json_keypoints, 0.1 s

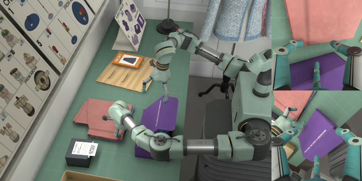R 468 -67 283, 11 6 -99, -98 -14 -11, 115, tips 0 -65 147, 56 33 147, -57 33 146. L 625 -4 64, 0 -38 -92, 50 -80 33, 85, tips 0 50 146, 44 -25 147, -44 -25 147. Base. Camera 336 1038 1286, 16 -73 -67, -98 -19 -2
{"right": {"points": [455.0, -73.6, 402.0, 534.2, -57.6, 290.4, 401.2, -75.8, 275.2], "thumb": [0.0, -65.4, 146.6], "index": [56.3, 32.7, 146.6], "middle": [-57.3, 32.9, 146.1]}, "left": {"points": [624.6, 42.5, 174.9, 651.0, -45.3, 81.4, 598.4, 38.3, 46.7], "thumb": [0.0, 50.3, 146.3], "index": [43.5, -24.8, 146.7], "middle": [-43.7, -25.5, 146.7]}, "base": [0.0, 0.0, 0.000]}

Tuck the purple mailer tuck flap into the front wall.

{"right": {"points": [457.5, -20.7, 400.5, 526.4, -19.1, 281.3, 391.5, -21.3, 279.7], "thumb": [0.0, -65.3, 146.7], "index": [56.4, 32.4, 146.4], "middle": [-57.0, 32.8, 146.1]}, "left": {"points": [624.6, 43.4, 175.1, 651.0, -44.3, 81.6, 598.6, 39.1, 46.9], "index": [43.2, -25.3, 146.7], "middle": [-43.7, -25.5, 146.8]}, "base": [0.1, 0.1, 0.000]}
